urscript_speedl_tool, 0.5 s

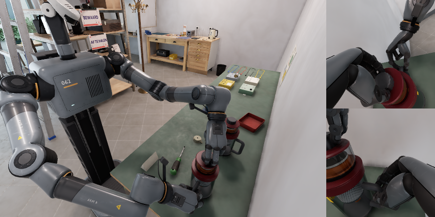R 115 578 291, 42 73 54, 79 0 -61, 9, tips 17 33 123, 25 59 125, 6 60 124, -14 43 56. L 168 456 363, 1 100 -1, 11 1 99, 35, tips 16 -21 123, 26 -74 125, 6 -72 124, -13 -42 57. Camera 686, 0 56 83, 100 0 0

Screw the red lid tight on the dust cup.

speedl(in_tool([0.000, 0.000, 0.000, 0.00, 0.00, 0.00]), a=5) # right
rq_move(255) # right
set_thumb([0.000, 0.000, 0.000]) # right
set_index([0.000, 0.000, 0.000]) # right
set_middle([0.000, 0.000, 0.000]) # right
set_ring([0.000, 0.000, 0.000]) # right
speedl(in_tool([-0.002, 0.001, 0.000, 0.01, 0.00, 0.70]), a=5) # left
rq_move(200) # left
set_thumb([0.002, -0.001, 0.000]) # left
set_index([0.000, 0.000, 0.000]) # left
set_middle([0.000, 0.000, 0.000]) # left
set_ring([0.000, -0.003, -0.001]) # left
